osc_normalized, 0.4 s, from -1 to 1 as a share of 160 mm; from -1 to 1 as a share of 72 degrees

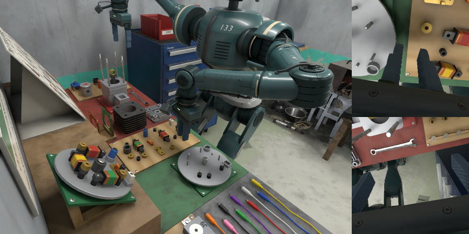R 356 -322 259, 0 0 -100, 0 -100 0, 110. L 397 174 69, 0 0 -100, -13 -99 0, 22. Base. Camera 805 614 525, -54 -64 -54, -78 62 5

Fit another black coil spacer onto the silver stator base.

[0.000, 0.000, 0.000, 0.000, 0.000, 0.000, -1.00, -0.119, -0.355, -0.121, 0.003, -0.002, 0.000, 0.60, 0.000, 0.000, 0.000]
